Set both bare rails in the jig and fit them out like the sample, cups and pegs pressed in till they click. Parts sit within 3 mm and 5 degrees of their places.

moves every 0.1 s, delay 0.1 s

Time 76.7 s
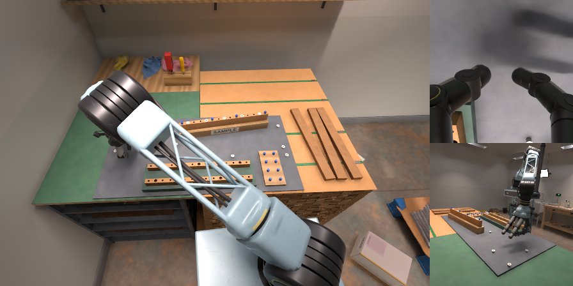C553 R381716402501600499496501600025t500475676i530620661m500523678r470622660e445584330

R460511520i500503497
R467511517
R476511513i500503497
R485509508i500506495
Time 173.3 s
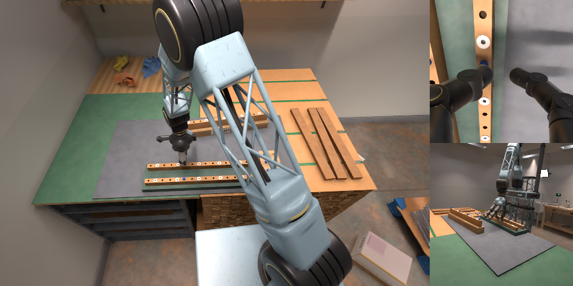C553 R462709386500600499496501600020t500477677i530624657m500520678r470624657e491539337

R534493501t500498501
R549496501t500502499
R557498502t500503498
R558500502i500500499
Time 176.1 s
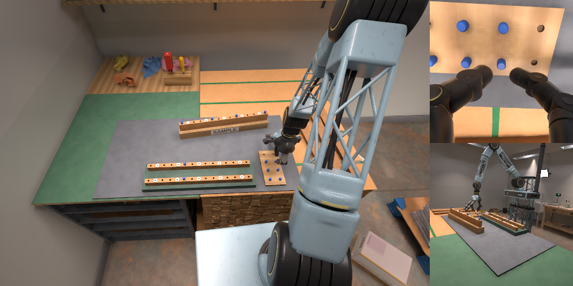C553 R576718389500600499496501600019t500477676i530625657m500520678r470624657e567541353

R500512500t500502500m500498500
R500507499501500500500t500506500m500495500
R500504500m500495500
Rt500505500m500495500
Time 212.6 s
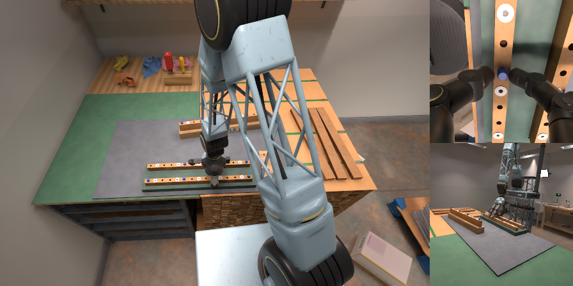C553 R497712361500600500496500600016t500479675i530599675m500519677r470598675e508529334

R499488515i500516490r500516490
R499498516t500498501i500515489m500501501r500515489
R499503512i500511491r500512491
R500506505i500508493r500509493
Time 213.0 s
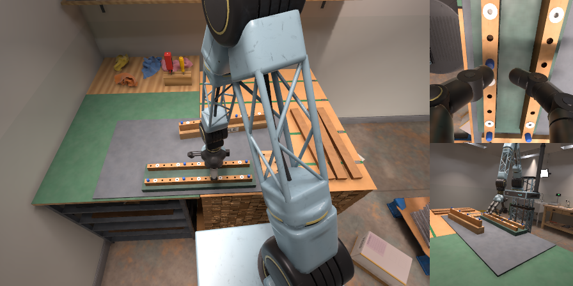C553 R496708367500600500496500600019t500478676i530620661m500520678r470619661e509528334

R500508501r500505496
R500509500
R500510501i500501499
R500511501
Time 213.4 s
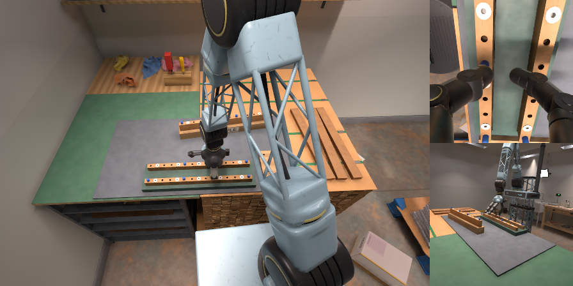C553 R496709367501600499496501600018t500479675i530624657m500520678r470624658e509530337

hold
Rt500497502
hold
hold
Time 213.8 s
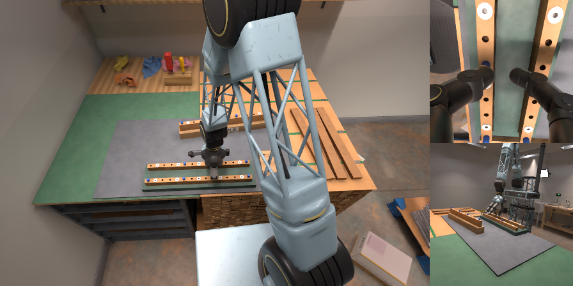C553 R496710367500600498496502600018t500479674i530624657m500520678r470624658e509530337

R499509501t500496503
R499504501
R500499502t500495504
R506495502
R514493501t500497502
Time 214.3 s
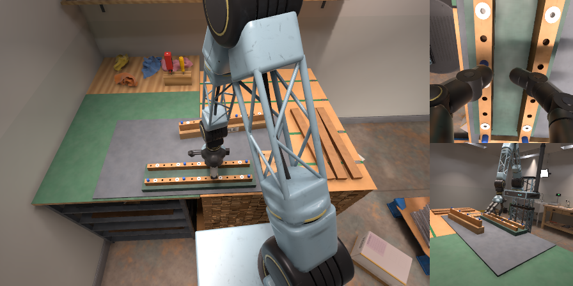C553 R498708368501600499496501600022t500475678i530624657m500520678r470624658e510529336

R529492503t500500499
R542494506t500502498
R550497508t500503498
R553499507t500502499
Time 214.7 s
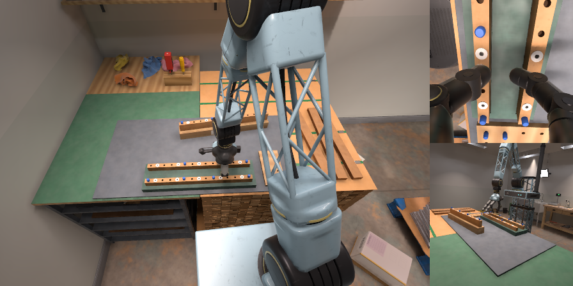C553 R515706370500600500495500600020t500476676i530624657m500520678r470624658e521527336

R552500507
R552500507
R552501507
R552503507
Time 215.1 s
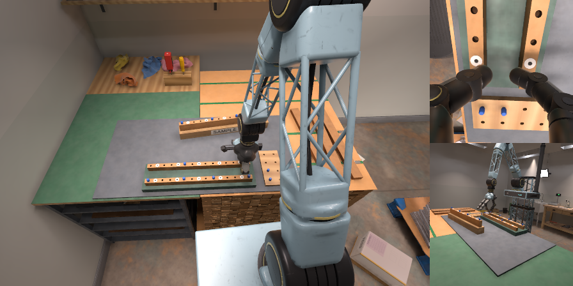C553 R534706372500600500496500600020t500477676i530624657m500520678r470624658e538526339

R552505507
R551508507
R549513507
R543518506
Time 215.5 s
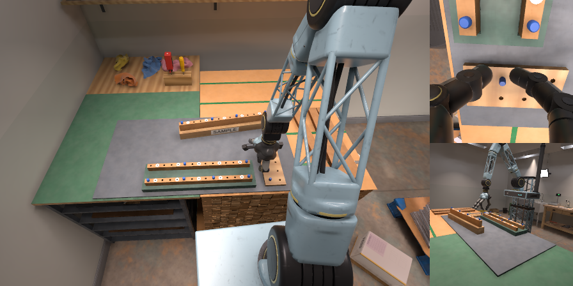C553 R558711375500600499496501600020t500477676i530624657m500520678r470624658e554530343

R529520504
R514518501
R504510500
R500503500
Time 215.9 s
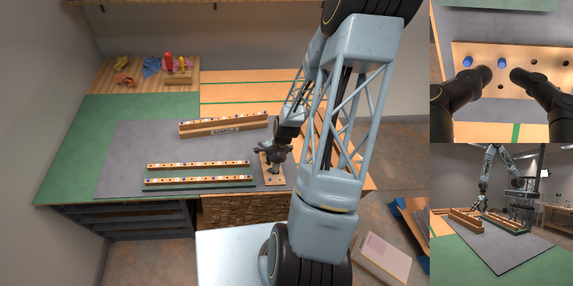C553 R564716376500600499496501600020t500477676i530624657m500520678r470624657e561535349

hold
hold
R500507500
R500514500
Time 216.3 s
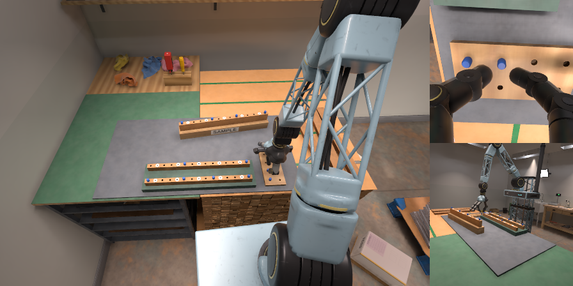C553 R564717376500600500496500600020t500477676i530624657m500520678r470624657e560536350

R500516500
R500513501t500502500m500498500
R500508499t500506500m500494500
R500504500
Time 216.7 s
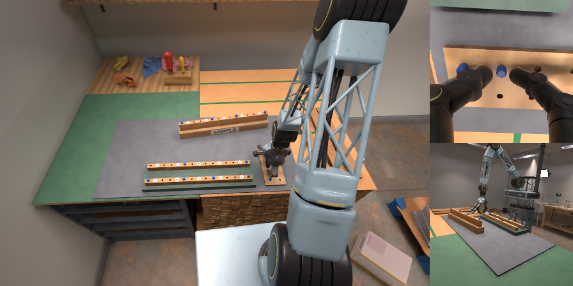C553 R564723376500600499496501600014t500480676i530624657m500517678r470624657e560540354

Rt500506500m500494500
Rt500506500m500494500
Rt500502499i500500501m500495498
Rt500504498i500497503m500491496r500496504
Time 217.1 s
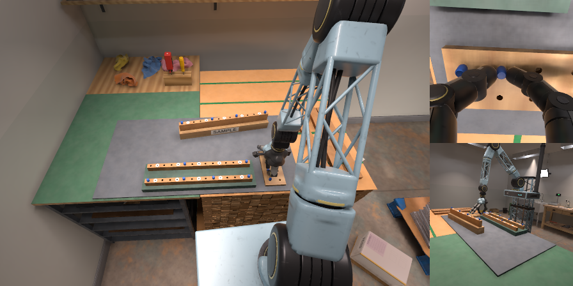C553 R564723376500600500496500600009t500483677i530625657m500515679r470624657e560541354

Rt500507496i500493506m500487493r500493506
R500495500i500493506m500488495r500493506
R499487500t500509497i500492506m500487495r500492506
R495476500t500508497i500492506r500492506
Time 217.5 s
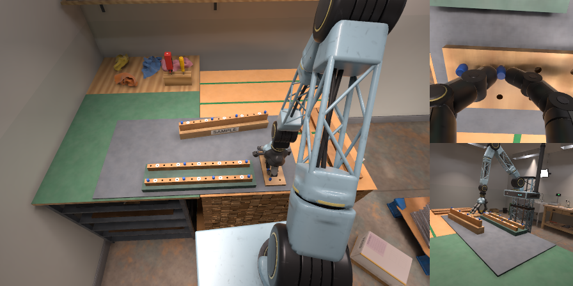C553 R563720376500600500496500600007t500483676i530616664m500514678r470615665e560539352

R489468500i500492506r500492506
R476466502i500492505r500492505
R464471502i500492505r500492505
R455480503i500492505
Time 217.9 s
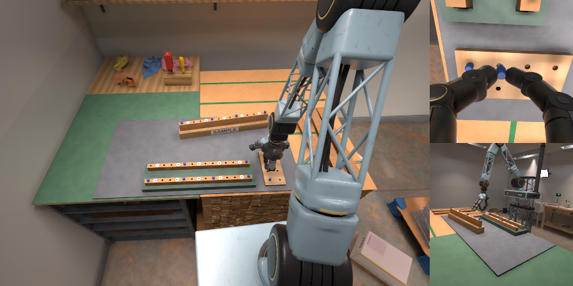C553 R552707377500600500496500600007t500483676i530606670m500514678r470606671e552529342

R451487503i500492505r500494503
R449493504i500492504
R448497504i500495502r500496502
R448501503i500497501r500495502
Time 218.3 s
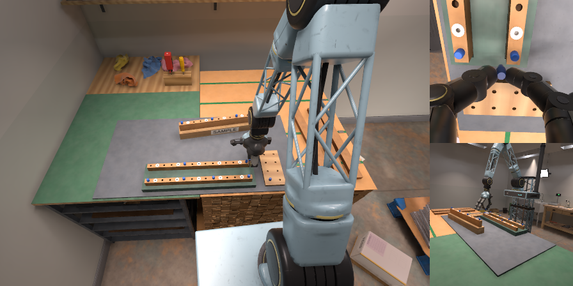C553 R533704378501600500496500600007t500483676i530598675m500514678r470601674e537526339

R448502503i500496501
R449502503
R449503503500500501500r500497501
R450505503
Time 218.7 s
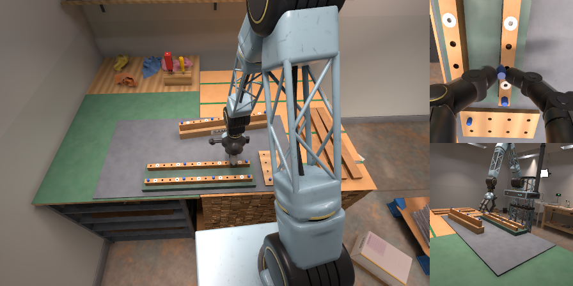C553 R509705380500600499496501600007t500483676i530594676m500514678r470595676e522528339

R453506504
R465507502
R478507501
R491505500
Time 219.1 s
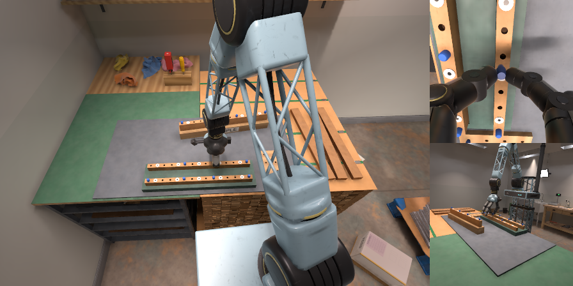C553 R496708381500600499496501600007t500483676i530594676m500514678r470595676e511532340

hold
hold
R500499500
hold
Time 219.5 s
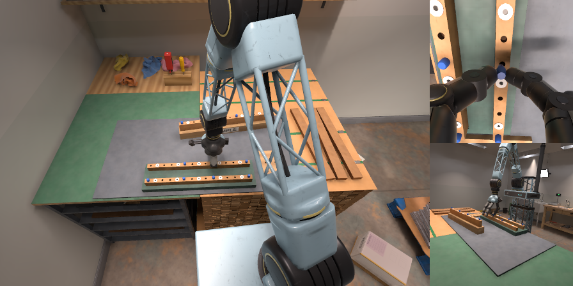C553 R496708381500600500496500600007t500483676i530594676m500514678r470595676e511532340

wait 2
R500502501
R500505502
R500505501
R501504500
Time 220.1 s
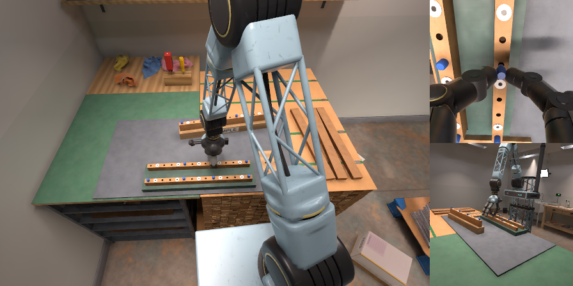C553 R496710381500600500496500600007t500483676i530594676m500514678r470595676e511533342

R501504499
R500504500
R500503500
hold
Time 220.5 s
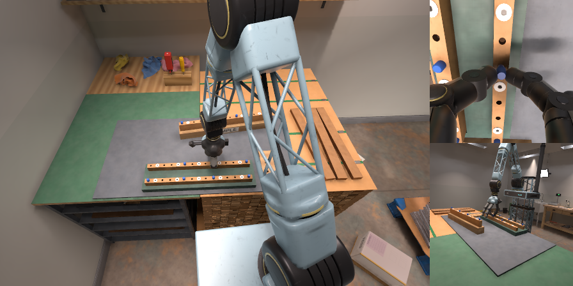C553 R496711381500600500496500600007t500483675i530594676m500514678r470595676e510534342

hold
hold
R500503499t500514494i500505498m500477489r500504498
R501506499t500523490i500506498m500464480r500505498
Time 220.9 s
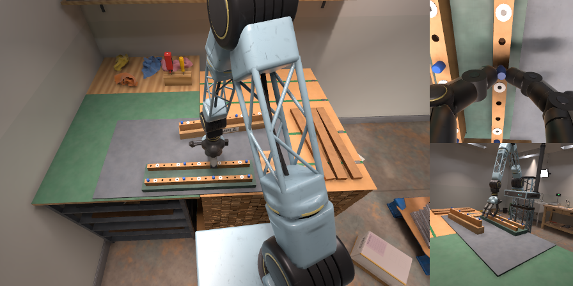C553 R496711381500600500496500600007t500484675i530595676m500514678r470595676e510535343

R501509499t500526487i500503499m500459475r500503499
R500510499t500526487i500499501m500459475r500499501
R500510499i500497502
R500511499i500497501r500497501
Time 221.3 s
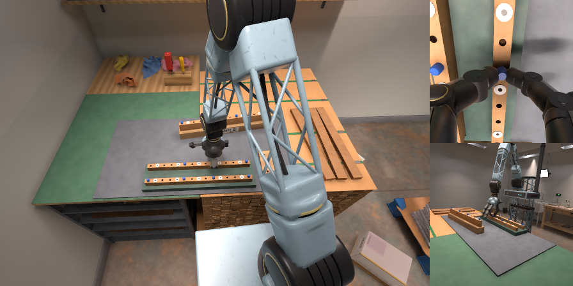C553 R496714381500600500496500600005t500485675i530597675m500513677r470597675e510536345

R500510499m500460476r500498501
R500509499t500520491i500499500m500468484
R500505499t500507497i500501500m500488496r500501500
R500501499t500499500i500502500m500500501
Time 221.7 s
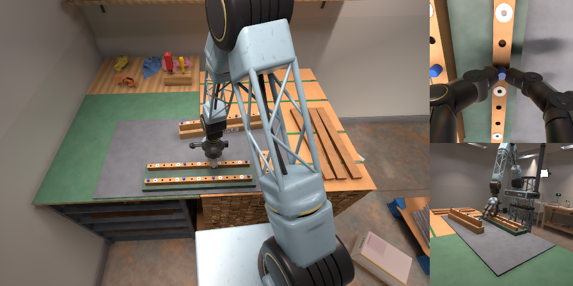C553 R496714382500600500496500600005t500485675i530595676m500513677r470595676e510536344

R500500499
Rm500500499
Rt500500499m500500499
Rt500497500m500502499
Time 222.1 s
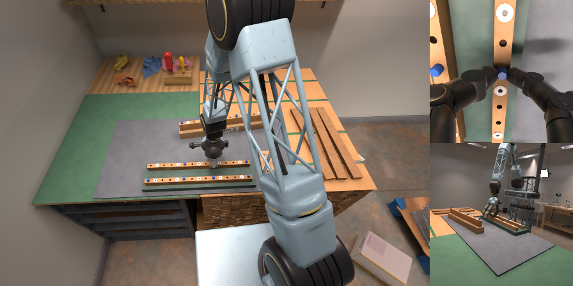C553 R496713381500600500496500600010t500483675i530597676m500516678r470597676e510536344

Rt500496500m500503500
Rt500496500m500503500
R500494501t500498500m500501500
R500484503t500499500i500512493m500501500r500513493
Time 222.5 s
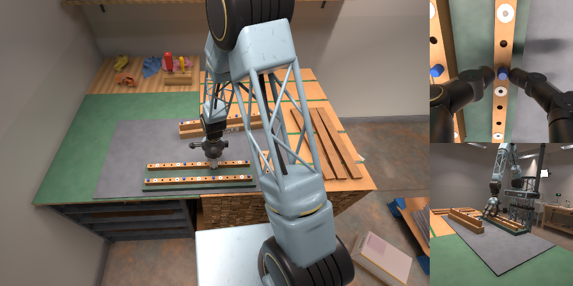C553 R496712381500600500496500600016t500479675i530597676m500519677r470597676e510535343

R500481508t500499500i500516491r500517490
R499487514t500498501i500516490r500516490
R499496515i500513490m500501501r500515490
R499502512i500507495r500513490
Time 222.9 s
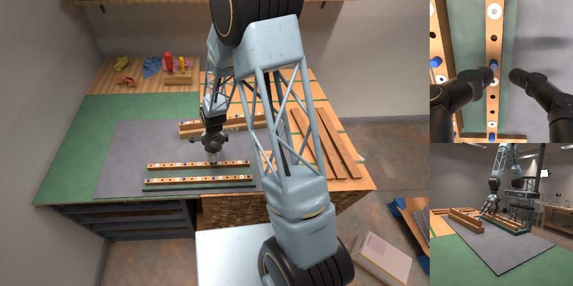C553 R495707386500600500496500600018t500478675i530613667m500520678r470614665e512533341

R500505506i500507494
R500508502i500506495
R499509500i500507493r500502498
R499510500i500506495
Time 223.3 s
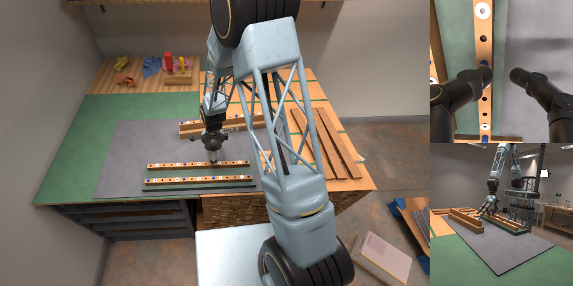C553 R495709387500600499496501600018t500479675i530621660m500520678r470624658e511535344

R499511500r500501499
Rt500497502
hold
Rt500496503
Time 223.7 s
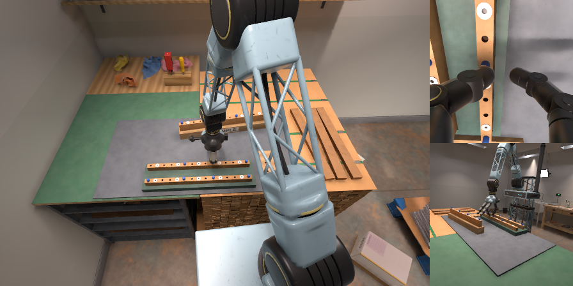C553 R495710387500600498496502600017t500480674i530625657m500520678r470625657e511535345

hold
R499507501t500495504
R500501501
R502496500
R507490497t500496502
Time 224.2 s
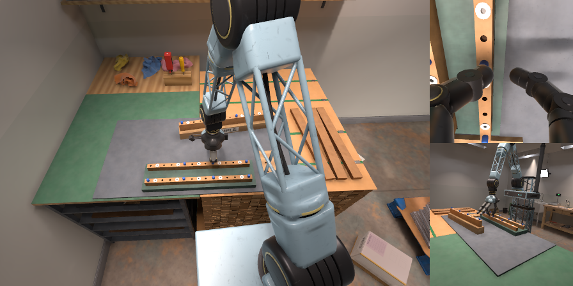C553 R496709387500600498496502600020t500477677i530625657m500520678r470625657e512534343

R520487492
R537488488t500501499
R549493484t500502498
R553497483
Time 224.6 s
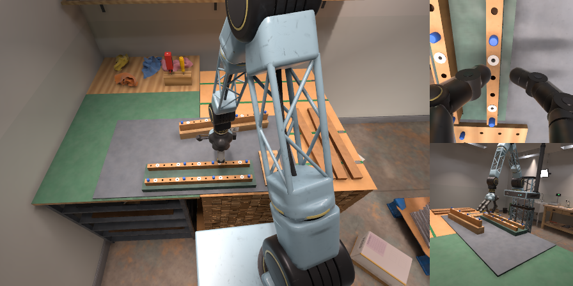C553 R512704382500600500496500600021t500476677i530625657m500520678r470625657e521529339

R553499482
R553501482
R553503482
R553504482
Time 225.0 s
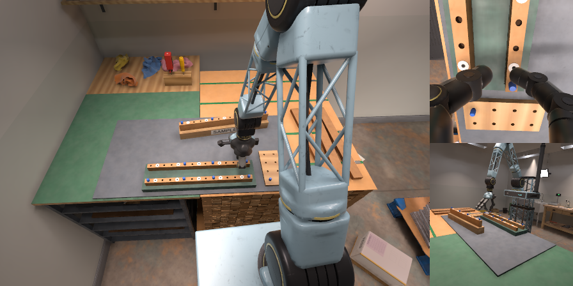C553 R534705374499600500496500600020t500477676i530625657m500520678r470625657e536526339

R553506482
R553508482500500499500
R551513483
R548518484
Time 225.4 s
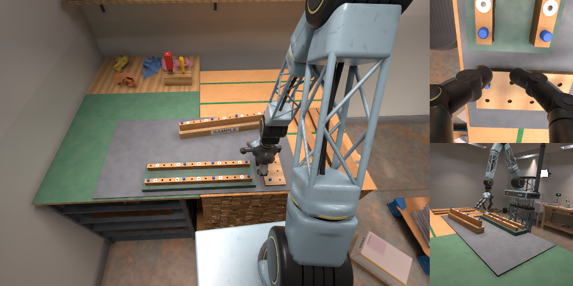C553 R555709367500600500495500600020t500477676i530625657m500520678r470625657e552527340

R539521487
R524521492
R510515497
R502507499
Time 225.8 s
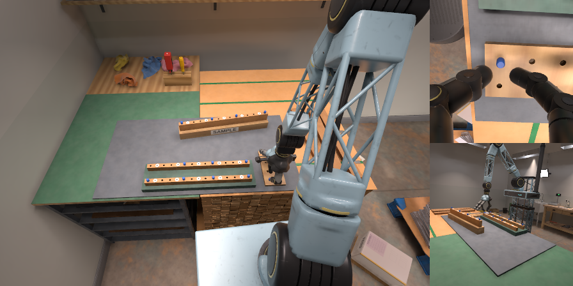C553 R564716363500600500496500600020t500477676i530625657m500520678r470625657e562533346

hold
hold
R499508500
R499515500
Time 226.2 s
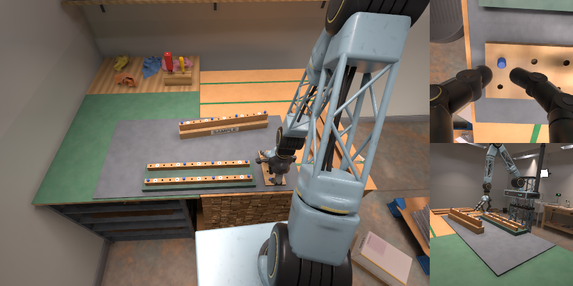C553 R564718364500600500496500600020t500477676i530625657m500520678r470625657e561534347

R499516500
R500512500t500502500m500497500
R500507499t500505500m500494500
R500504500
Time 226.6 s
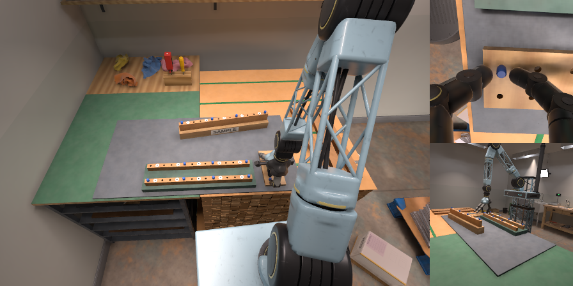C553 R564723363500600500496500600016t500478676i530625657m500518679r470625657e561539352

Rt500505500m500494499
Rt500505500m500494499
Rt500501500m500497499
Rt500503498i500498502m500493497r500497503
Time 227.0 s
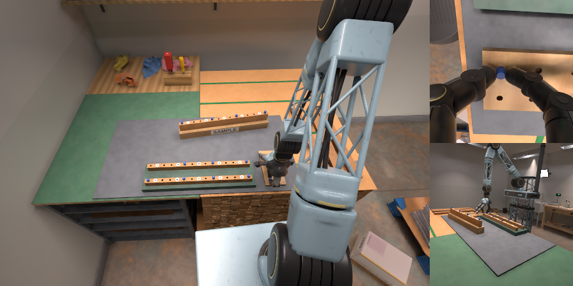C553 R564723364500600500496500600010t500482676i530625657m500515679r470625657e561539353

R500499500t500506497i500494505m500488495r500493506
R500494500t500507497i500491507m500488495
R499486500t500507497i500492507r500492506
R493474500i500492506r500492506
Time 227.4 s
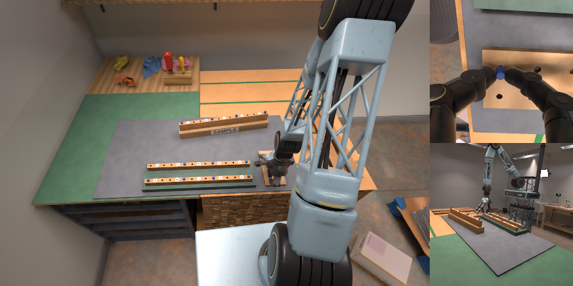C553 R564721363500600500496500600008t500482675i530617664m500513678r470618663e561537350

R484465501i500492506r500492506
R470465503i500492505r500492505
R457472505i500492505r500492505
R449481505i500493504r500492505
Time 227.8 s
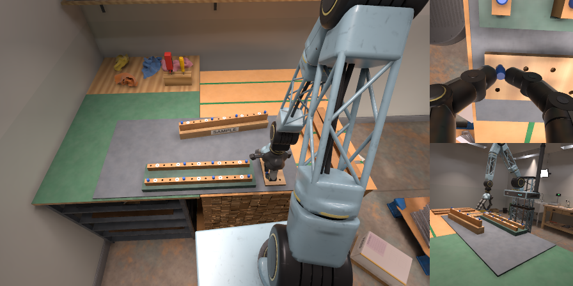C553 R550706365500600500496500600008t500482675i530606671m500513678r470607670e551525338

R446487505i500493504r500492505
R446491505
R446495505i500495502r500496502
R445498506
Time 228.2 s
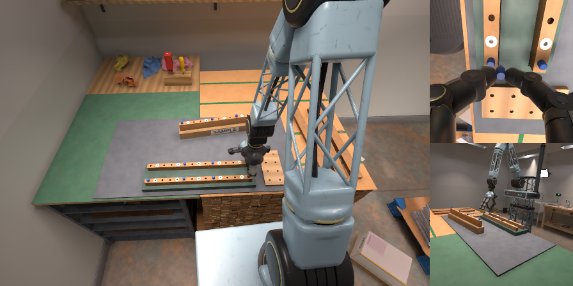C553 R530703367501600500496500600008t500483675i530600674m500513678r470600674e533523334

R444499506i500496502
R445500505i500496502r500498501
R445500505
R445500505500500501500
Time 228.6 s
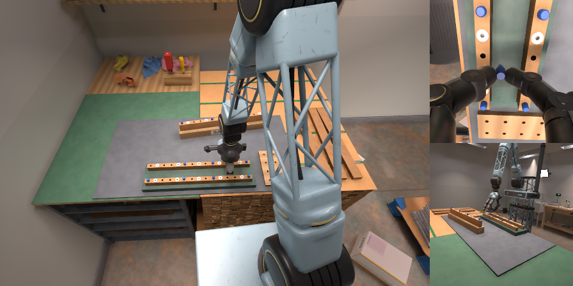C553 R504703370501600500496500600008t500483675i530595676m500513678r470598675e517525332

R445499505
R446499505
R445500505
R445500505
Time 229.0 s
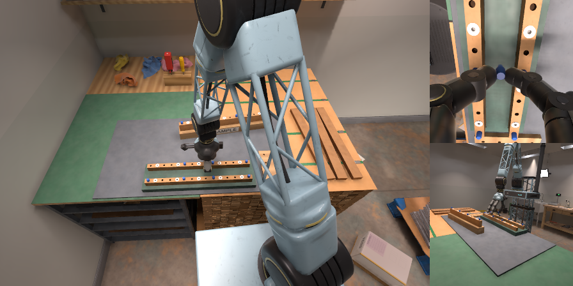C553 R484703372501600500496500600008t500483675i530595676m500513678r470598676e503528330

R445500505
R446499505
R445499505
R445500505
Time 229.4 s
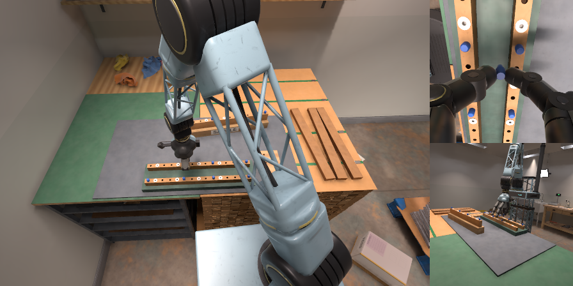C553 R461702374501600500496500600008t500483675i530595676m500513678r470598676e490532327

R445501505
R446502505
R446503505
R447506505
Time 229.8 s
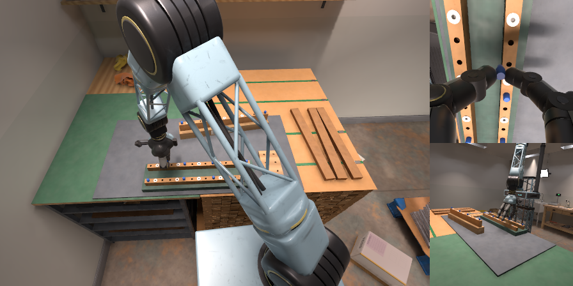C553 R435703377501600500496500600008t500483675i530595676m500513678r470598676e478539325

R450509505
R464512504
R479512502
R492508501
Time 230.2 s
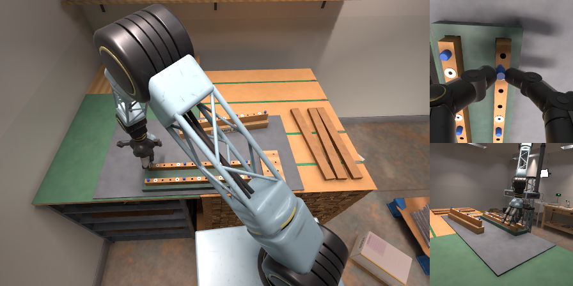C553 R421708378501600500496500600007t500483675i530595676m500513678r470598676e469547326

hold
hold
hold
hold
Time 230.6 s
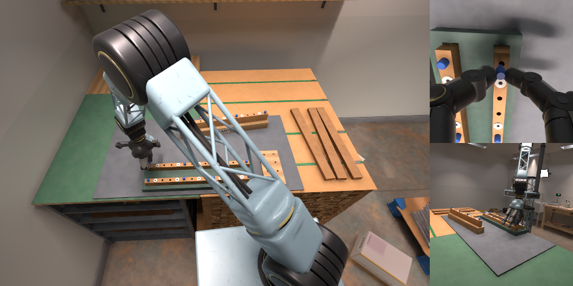C553 R421708378500600500496500600007t500483675i530595676m500513678r470598676e468548326

R500500500
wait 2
R500502501
R500504501
R500505501
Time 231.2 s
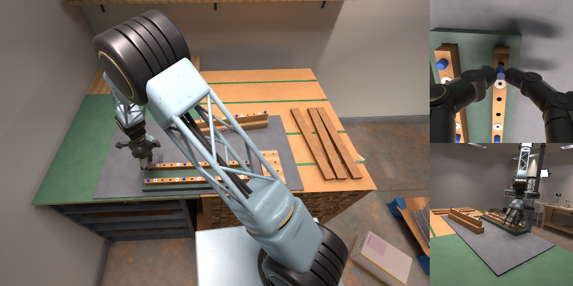C553 R421710379500600500496500600007t500483675i530595676m500513678r470598676e468549327

R500504500
R500503500
R500503500
R500503500
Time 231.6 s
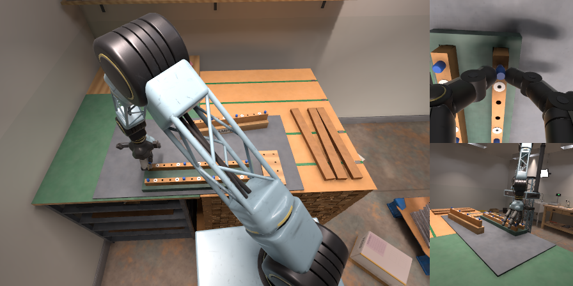C553 R421711379500600500496500600007t500483675i530595676m500513678r470598676e467550327

hold
hold
hold
R501503499t500513495i500504498m500478490r500502499
R501506499t500522490i500505497m500466481r500502498
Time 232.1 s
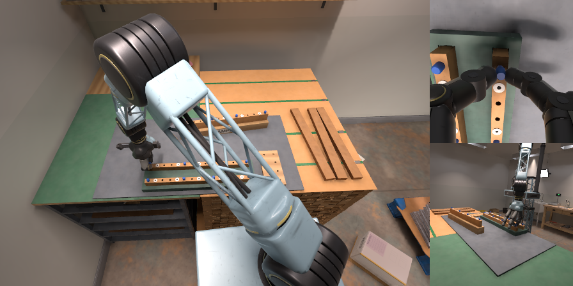C553 R421712379500600500496500600006t500483675i530596676m500513678r470598675e467550328

R501509499t500526487i500502499m500460476r500501499
R500510499i500499500r500499500
R500511499i500497501r500497501
R500512499i500497501
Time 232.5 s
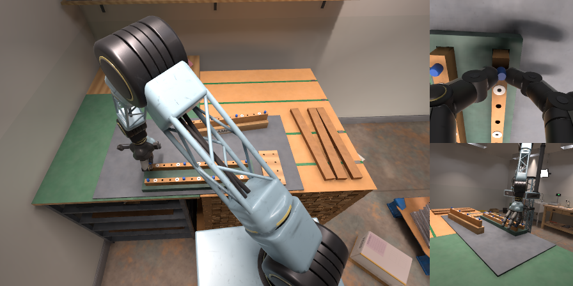C553 R421713379500600500496500600005t500485674i530596675m500513677r470597675e466551329

R501512499r500497501
R501509499t500518492m500469484
R500505499t500507497m500489496r500501500
R500501499t500500499i500501500m500500501
